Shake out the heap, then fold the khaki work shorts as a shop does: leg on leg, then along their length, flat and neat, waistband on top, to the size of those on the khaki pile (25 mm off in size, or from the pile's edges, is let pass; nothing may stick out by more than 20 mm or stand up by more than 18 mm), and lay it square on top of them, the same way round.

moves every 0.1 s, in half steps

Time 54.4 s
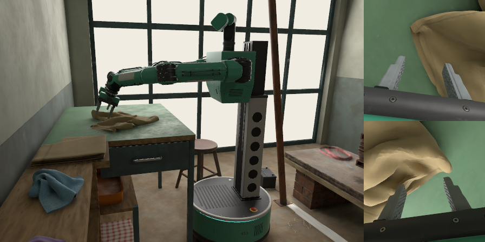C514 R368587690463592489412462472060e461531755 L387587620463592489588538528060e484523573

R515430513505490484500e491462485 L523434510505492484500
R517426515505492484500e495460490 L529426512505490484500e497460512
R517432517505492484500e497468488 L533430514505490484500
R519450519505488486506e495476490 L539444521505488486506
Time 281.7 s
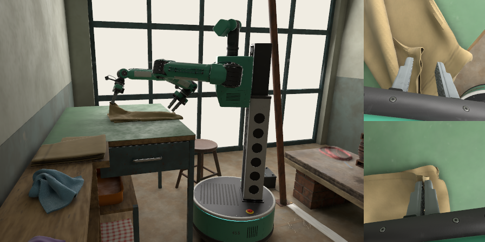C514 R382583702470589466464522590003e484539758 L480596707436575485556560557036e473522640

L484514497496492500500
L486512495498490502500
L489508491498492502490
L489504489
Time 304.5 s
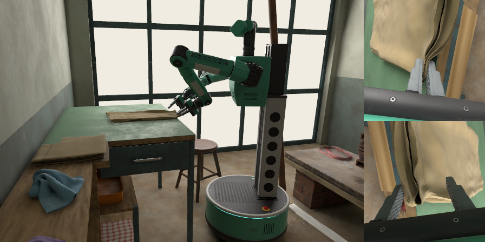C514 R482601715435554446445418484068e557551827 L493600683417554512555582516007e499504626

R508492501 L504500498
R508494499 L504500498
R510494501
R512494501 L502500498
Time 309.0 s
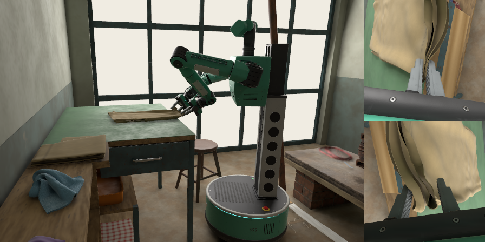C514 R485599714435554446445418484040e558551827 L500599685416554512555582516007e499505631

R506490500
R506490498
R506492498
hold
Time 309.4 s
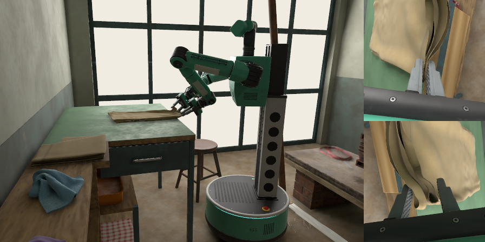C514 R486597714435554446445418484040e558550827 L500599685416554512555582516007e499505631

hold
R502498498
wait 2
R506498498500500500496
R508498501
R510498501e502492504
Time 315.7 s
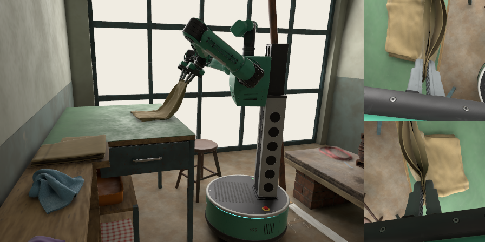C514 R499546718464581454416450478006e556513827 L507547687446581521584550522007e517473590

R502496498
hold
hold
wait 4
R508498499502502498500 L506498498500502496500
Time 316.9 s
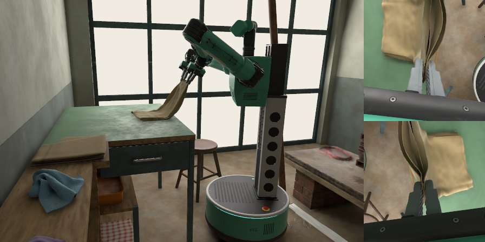C514 R502546718466583457414454480006e556512827 L510547686450583524586546521007e517474588

R534496500503502492500 L528498498501504492500
R532496498502504494500 L528498498503502492500e502498496
R530498498502504494500 L526498498502502494500
R530498498501502492500 L526498496500502494500
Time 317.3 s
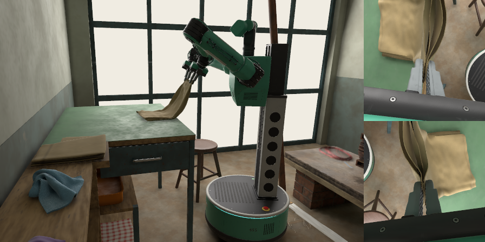C514 R509546718469586459411458481006e556511828 L515547686455586526589541519007e517473587

R530498498501502492500 L526500498500502494500
R530500500502502494500e506492502 L528502498500502494500
R530500500502500494500e506494502 L528502498502502494500
R530500498500500494500e506496502 L528502498502500494500
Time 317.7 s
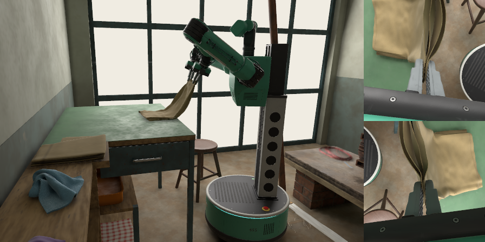C514 R515546718473587460409463481006e558510828 L521548686459587527591537518007e517474586

R530502498500500494500 L528502498500500494500
R526502500502502494500 L526502500500502494500
R522500499502502494500 L522502499500502494500
R518500497500500494500 L518502499502500494500
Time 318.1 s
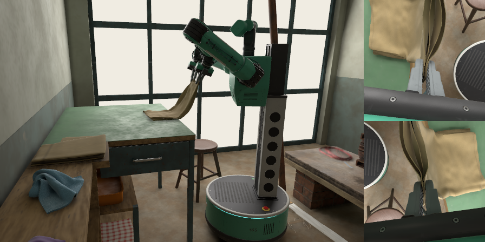C514 R520547718476589461407467482006e559509828 L526548686463589527593533518007e517474587

R514500497500500496500 L514500499502500496500
hold
hold
hold
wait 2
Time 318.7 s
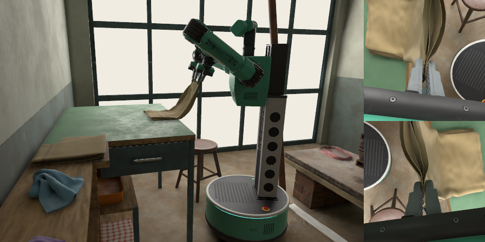C514 R521547718477589461407469482006e559509828 L527549686465589528593531518007e517474587

R502492498500500498500 L502492498500500498500
R502484498500500496500 L502486498500500496500
R500476498500500496500 L502478496500500496500
R498472498502500496500 L500472496
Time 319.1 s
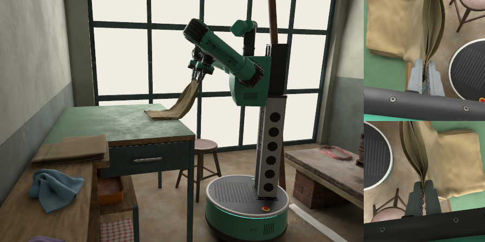C514 R521544718480590461406471482006e558508828 L527545686467590528594529518007e517474586

R498472498502500496500 L498470496500500498500e511494485
R498476496500500496500 L498476496500500496500e509498485
R488482493500500496500 L490482495500500494500e503506482
R476486492502500494500 L478486493500498494500
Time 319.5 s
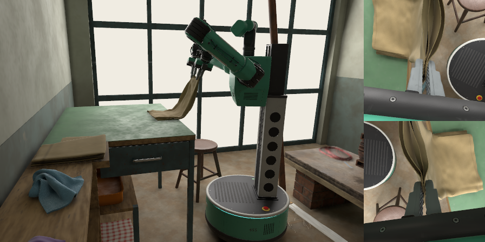C514 R519539718483591462405474482006e556506826 L525541686470591529595526518007e519473582

R463490490503498492500 L465490488502498494500
R453492485502498494500 L457490485503498492500
R449492483502498494500e464492474 L453490485503498492500
R451492485500498494500e466492472 L455492487502498494500
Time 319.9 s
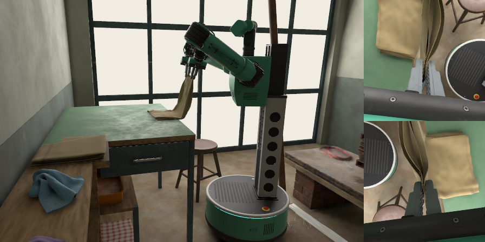C514 R509538715488592463404480480006e549504821 L516539683474592530596520520007e519479576

R463494490500498494500e472496476 L465494490500498494500
R474494492502498494500e477496482 L476496492500496494500
L490498495
R498498498
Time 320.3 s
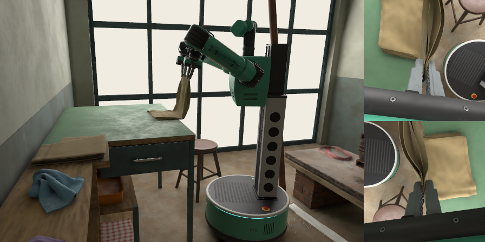C514 R504537713492593464404483478006e545503818 L511539682477593530596517522007e518482573

hold
hold
hold
hold
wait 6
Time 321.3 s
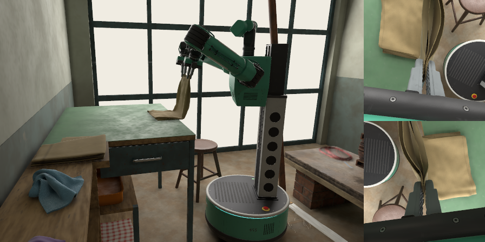C514 R504537713492593464404483478006e545503818 L511539682477593529596517522007e518482573

R494498496500498496500 L494498496502500496500
R486498493501498492500 L486498495503498492500
R471500490503498490500 L473500490503498490500
R459500487503498492500 L463500488503498490500
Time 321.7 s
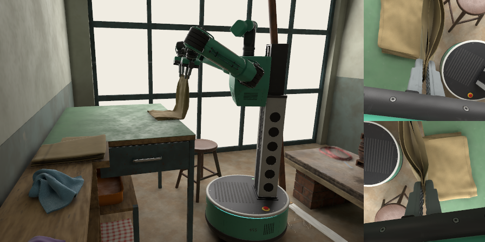C514 R499538712498593464403489477006e541504815 L507539681482593531597511523007e518484572

R451500485503498492500 L455500485503498492500
R447500482503498492500 L451498483503498492500
R449502483503498492500e461498459 L451500483503498492500e499520486
R451502483503498492500e465496460 L453500485503498492500
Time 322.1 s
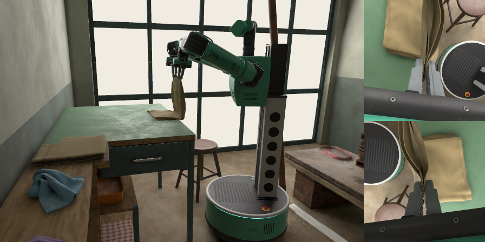C514 R488538709504594466403495475006e533504807 L496540677487594532597505525007e517489568

R455502485503498492500e466502462 L459502487503498492500
R459504487503498492500e470502464 L463504488503498492500
R461510487503498492500 L463508488503498492500
R463512488502500494500 L463512488503498492500
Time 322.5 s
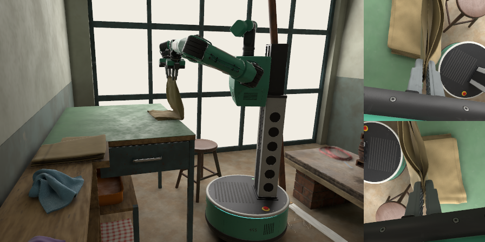C514 R478540706511594467404502473006e527504799 L487541675493594534597498526007e516493567

R463514488502500494500 L463514488503498492500
R463516490502500494500 L465516488503498492500
R465516488503498492500 L465516488500498494500
R465518488503498492500 L465518488500500494500
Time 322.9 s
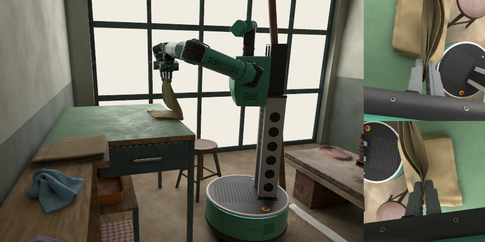C514 R470544703517594469404508473006e521506792 L479545672497594535596493527007e514498567

R465520490502500494500 L465520488502500494500
R463522490502500496500 L465520488502500494500
R465522490502500496500e477510458 L465522490502500494500
R465524490502500494500e479512459 L465524490502500494500
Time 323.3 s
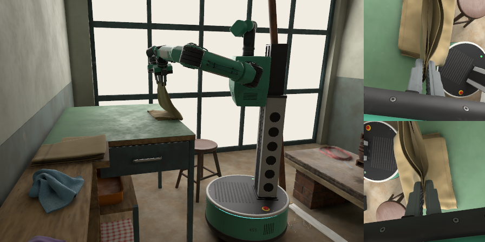C514 R462549701521593470405512473006e516509784 L471550670502593537596487526007e513503567

R465526490e479514459 L467528490500500494500
R467530490502500496500e479518457 L467530490500500496500
R468532492502502494500e479518455 L469532490502500496500
R468532492 L469530490502498496500
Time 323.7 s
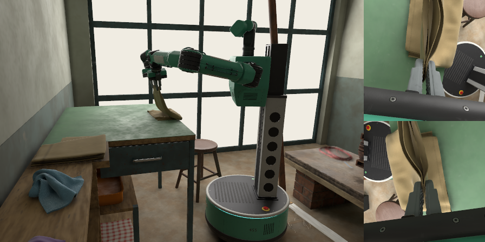C514 R454556698525593471405517473006e512512776 L463557667506592538595483526007e511508568

R469532490500500498500 L469532490500498496500
R471536490500500498500 L468536492500500496500
R470538492502500498500 L470540492
R470540492502500498500 L471540490
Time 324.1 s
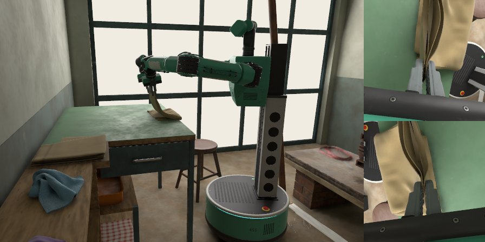C514 R447564696527592472406519473006e509516768 L456565665508592538595481526007e508513570

R473542490 L473540490500500498500e487522517
R474542492 L472542492e489524515
R476540494502500498500 L476542494e489524515
R480538495 L478540495502500498500e491522513
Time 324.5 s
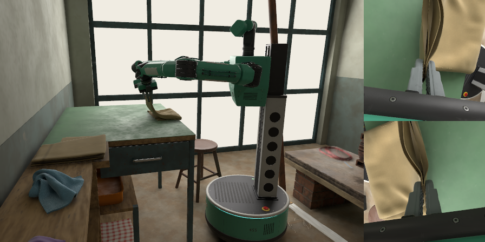C514 R441573694528592472406521473006e507522759 L450575663509592538594480526007e507518572

R484538495 L482538495e491524513
R484540497 L484538495
R486540497 L486540497
R488540497 L486542497
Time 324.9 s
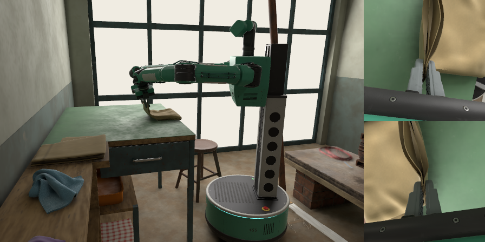C514 R437582693528592472406521473006e505527752 L446584662510592539594479526007e505522574

R488538497 L488538497
R490534499 L490534497
R496524500 L494524498
R500514500 L498516500
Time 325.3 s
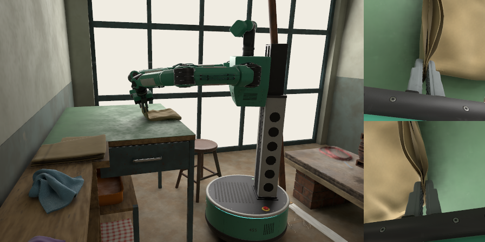C514 R435589692528592472406521473006e505532747 L444590661510592539594479526007e505526575

R502504502
hold
L502496500
R504498502
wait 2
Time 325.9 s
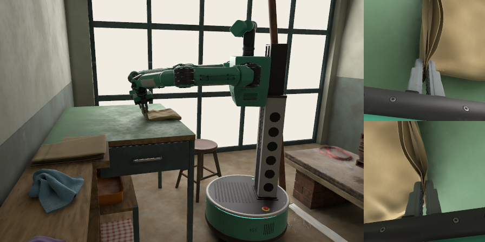C514 R435590692528592472406521473006e505532746 L444591661510592539594479526007e505527576

R506498502 L502498504
R508498505
hold
hold
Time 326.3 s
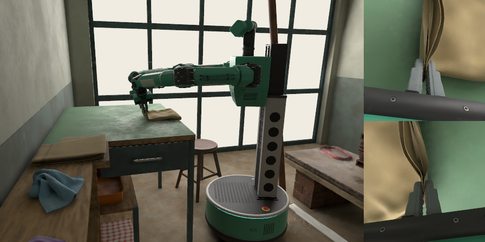C514 R435590693528592472406521473006e505532747 L444591662510592539594479526007e504527576

hold
hold
R500504500 L500504500498500502500
R496514500500500502500 L496514500
R496522498 L494522500498500502500
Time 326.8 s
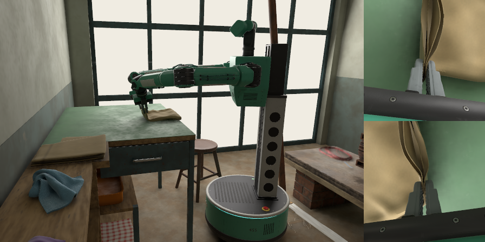C514 R434591692528592472406521473006e505533745 L443593662509592538594480526007e504527576

R494524500500500504500 L492526497
R496524498 L494524498500500504500
R500520500 L498520500
R502516500500500502500 L500516500
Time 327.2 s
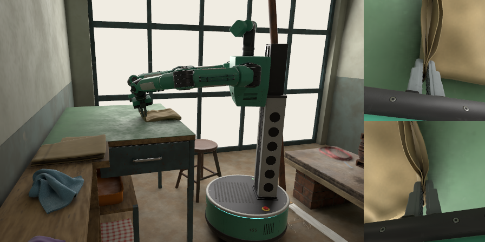C514 R433597692526592472405519473006e505536742 L442598661507592538595482526007e504530577

R500512502498500504524 L498512500498500502523
R498506500498500506500e499500490 L494506500498500506500
R494500500497500508500 L492500499497500508500
R492494497497500510500 L490496497497500510500
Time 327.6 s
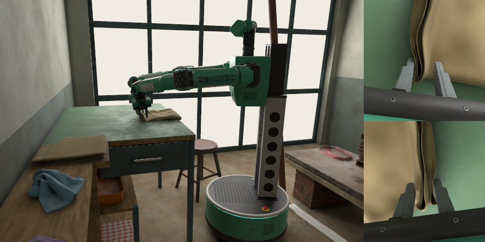C514 R431599691523593471405515473030e505536742 L440600661504593536595485527030e504530577

R490496499497500510500 L488496497497500510500
R490496499497500510500 L486496497497500510500
R490498497497500510500 L486498497497500510500
R490498497497500510500 L488500497497500510500
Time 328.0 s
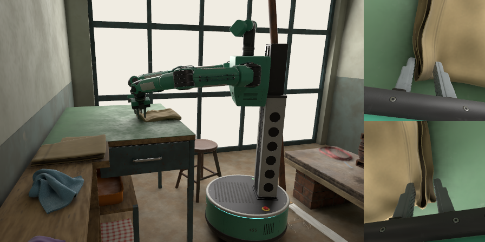C514 R428598691516594469404508473030e505536744 L437600660498594535596492527030e504529577

R490500497497500510500 L488500497497500510500
R488500497497500510500 L486498497497498510500
R488500497497500510500 L486498497497498510500
R486498495497500510500 L484498495497500510500
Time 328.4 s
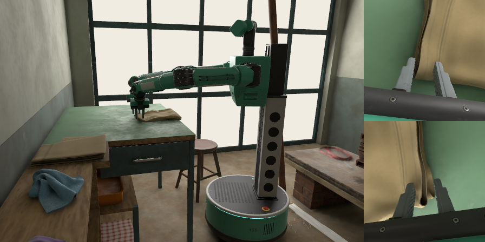C514 R425599690510594467404501473030e505536744 L434600659491594533596499527030e504529577

R484496495497500510500 L482498495497500510500
R484496495497498512500 L480498495497500510500
R484498497497500512500 L482498495495500512500
R486498499495500512500 L486496497495500512500
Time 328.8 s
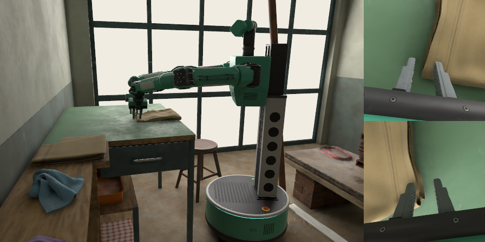C514 R420599689503594466404493473030e505536743 L429600657484594531596507527030e504528577

R492494497495500510500 L490494499497500512500
R500482500497500510500 L496484500497500510500
R504468500497500510500 L500468500497500510500
R506452502497500510500 L504450502497500510500e504470494
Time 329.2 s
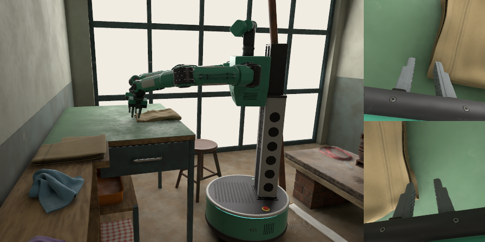C514 R419596688496593463405485473030e505535749 L428597657477593529595515527030e504526576

R506442502497500510500e500468528 L506442502497500510500e502464498
R506446502497500510500e500470526 L504446500497500508500
R504458502497500508500e501478518 L504460500497500508500
R504478500498500504500e500494506 L502478500
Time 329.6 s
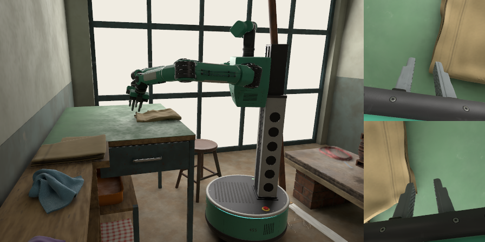C514 R419585688490592462406478473030e506528757 L428587657471592527594522527030e506519574

hold
hold
hold
R508496505498500506530 L508494503498500506530
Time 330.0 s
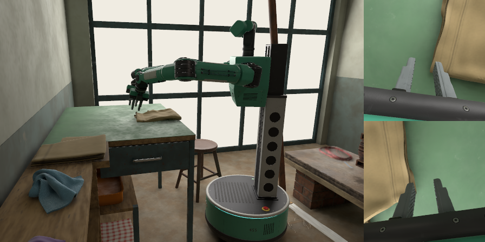C514 R419585688489592462406478473030e506528757 L428586657471592527594522527030e506518574

R515492509495500512500 L516490505495500514500
R527484516495500516500 L529484510495500516500
R539480521495500516500 L541480513497500516500
R548476525495498514500 L551476513497500514500
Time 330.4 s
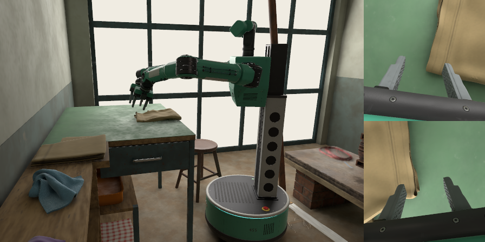C514 R424582691480589459409468475060e509526771 L433583659461589525591532526060e508515571

R558476528495498514500 L559476516495500514500
R564474532495500514500e535482582 L565474520495500514500
R568474535495500514500e539476579 L569474521495500514500
R568474535495498514500 L573476521495500514500
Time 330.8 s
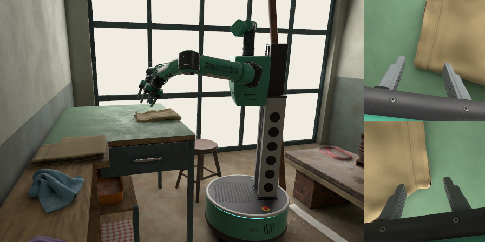C514 R436577697470585456413457476060e517521789 L446578663452585522587543525060e510509568

R568480535495498512500 L571480521495500514500
R562482532495500512500 L565482520497500514500e500484506
R560488530495500514530 L563488518497500514530e497486510
R556492528495498514500 L561494516495500514500
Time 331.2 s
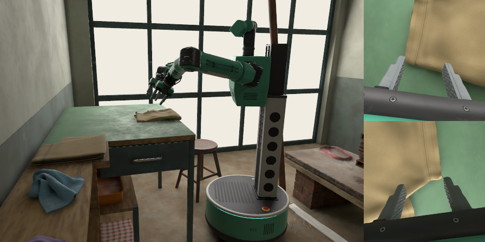C514 R449573705462580454418447477070e527518804 L460575667444580520582552523065e511506569

R556498530495498512500 L559498516495500514500
R554500530495500512500 L557500516497500514500
R556502530495500514500 L557500518497500514500
R556500530497500514500 L559500518495500514500e484498533
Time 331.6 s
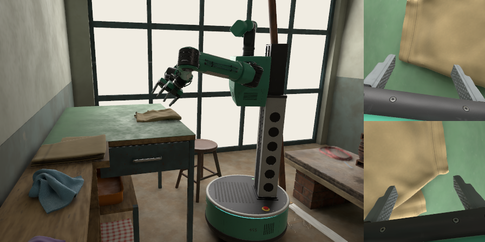C514 R461574711454574451424439479090e538520815 L472575670436574517576561522090e509506572

R556500530497500512500e549508543 L559502516495500514500e483494541
R554502530495498512500e551508541 L559504516495500514500
R552504528495498514500 L555504516497500514500
R550506525495500514500 L551504513497500514500
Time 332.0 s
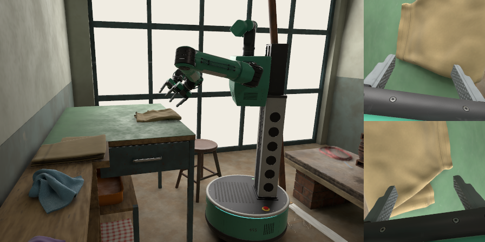C514 R472574718447568449430431480090e549523825 L484576674428568515570569520090e505505581

R547504523497500514500 L547506511497500512500
R541504519497500512500 L541506511495500512500
R535506514497500512510 L537506510495500514510
R531508512497500510500 L532508508497500510500
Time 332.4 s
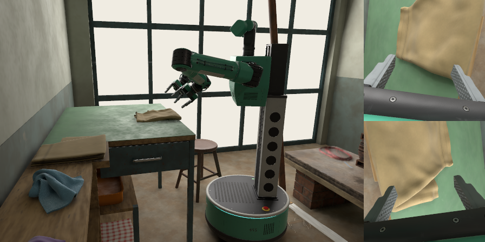C514 R480576723441561448437424482100e559528831 L493577677422561514563576517095e501508592

R529512512498500506500 L530512506498500506500
R527514510498500504500 L528516506498500506500
R525518510498500504500 L528520506
R523522510500498504500 L526522506500500504500
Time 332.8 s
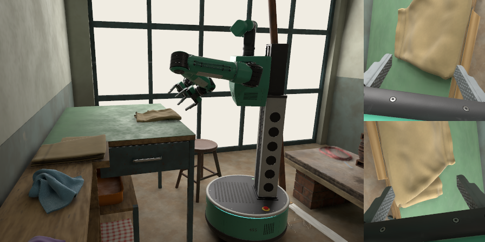C514 R486579725438558447440421484100e566531834 L499580679420558513559579516100e498512600

R524524508500498504500 L524524504500498504500e492520538
R520526505500500506500 L520524505500500506500e493520540
R518526505 L516526503498500504500e495506540
R512524503498500504500 L512526501498500504500e497498540
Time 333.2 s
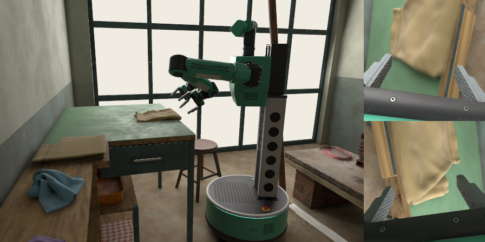C514 R489585727436555446443419484100e571535835 L503586680418555512557581516100e497515608

R508524501498500504500 L508526499500500504500e500500536
R504528498 L504528498500500502500e499510522
R500530496 L498530498e497514510
R496532496 L496532498
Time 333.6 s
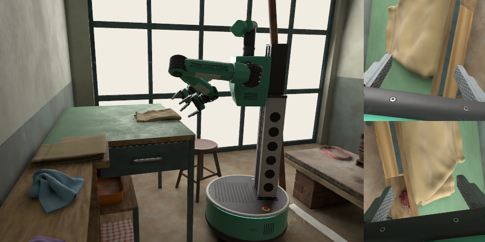C514 R490591728435554446445418485100e572539835 L503592680417554512555582515100e496517614

R494530498 L494530496
R496524498 L496524496
R498516496 L496516496
R500508498 L500508498
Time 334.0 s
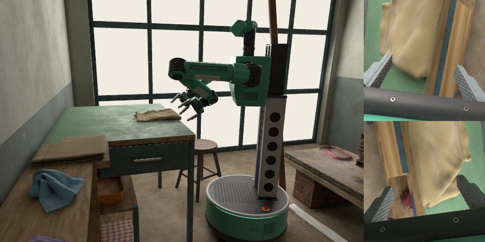C514 R489597727435554446445418485100e570543834 L502598680417554512555582515100e496520614

hold
R502498498
hold
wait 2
R500496496
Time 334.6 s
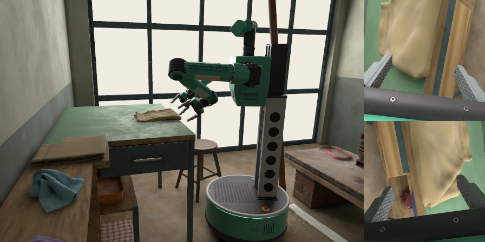C514 R489597727435554446445418485100e570543834 L502598680417554512555582515100e496521614

R498496494 L500500496
hold
hold
L502498498
hold
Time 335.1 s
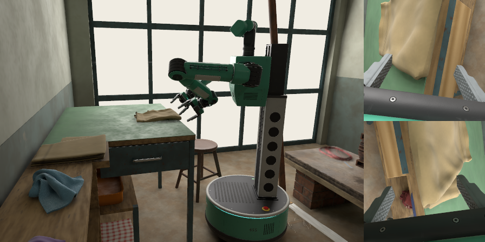C514 R488597727435554446445418485100e569543834 L502598679417554512555582515100e496521614

R500500498500500500490 L500498498500500500490
R498502498 L498502496
R494504496 L492504495
R488508495502500502500 L488508495
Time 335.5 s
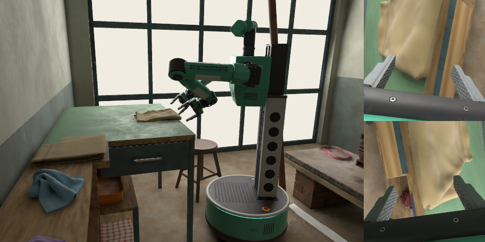C514 R487598726435554446445418485090e569543834 L501599679417554512555582515090e496521613

R484512493 L484512493
R484516493 L482516493
R486516493 L484516493
R488514495 L486514493
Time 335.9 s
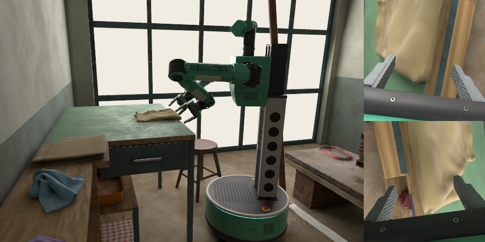C514 R483601726435554446445418484090e566546832 L497603678417554512555582515090e496522611

R490514497500500500494 L490514495502500502494
R494514498 L496514496
R498514498 L498514498
R500514496 L498514498
